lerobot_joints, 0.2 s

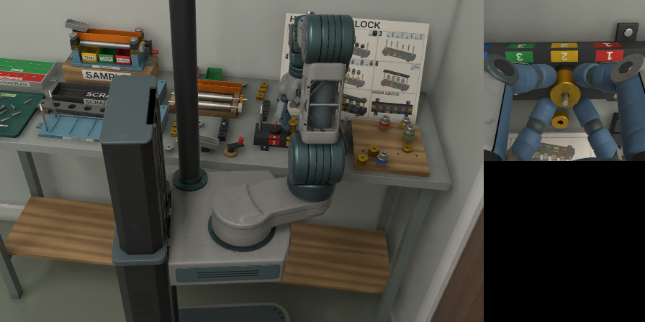R joints -15 -73 5 119 0 55 -36, 231 359 72, 0 0 -100, -56 83 0, 32, tips 0 -24 157, 25 0 157, 0 27 157, -26 0 157. Torso joints 545. Base. Camera -25 -837 963, 7 75 -65, 100 -7 3
{"j1.pos": -15.0, "j2.pos": -73.0, "j3.pos": 4.9, "j4.pos": 119.4, "j5.pos": -0.1, "j6.pos": 55.5, "j7.pos": -36.3, "grip.pos": 20, "thumb_x.pos": 0.0, "thumb_y.pos": -24.0, "thumb_z.pos": 157.3, "index_x.pos": 24.8, "index_y.pos": 0.0, "index_z.pos": 157.2, "middle_x.pos": 0.0, "middle_y.pos": 27.0, "middle_z.pos": 157.1, "ring_x.pos": -26.0, "ring_y.pos": 0.0, "ring_z.pos": 157.0, "t1.pos": 544.8, "forward.pos": 0.0, "left.pos": 0.0, "turn_left.pos": 0.0}

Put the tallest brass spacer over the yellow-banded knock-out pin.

{"j1.pos": -15.0, "j2.pos": -73.0, "j3.pos": 4.9, "j4.pos": 119.4, "j5.pos": -0.1, "j6.pos": 55.5, "j7.pos": -36.3, "grip.pos": 26, "thumb_x.pos": 0.0, "thumb_y.pos": -30.3, "thumb_z.pos": 157.4, "index_x.pos": 29.4, "index_y.pos": 0.0, "index_z.pos": 157.3, "middle_x.pos": 0.0, "middle_y.pos": 30.1, "middle_z.pos": 157.1, "ring_x.pos": -29.6, "ring_y.pos": 0.0, "ring_z.pos": 157.1, "t1.pos": 544.9, "forward.pos": 0.1, "left.pos": 0.0, "turn_left.pos": 0.0}
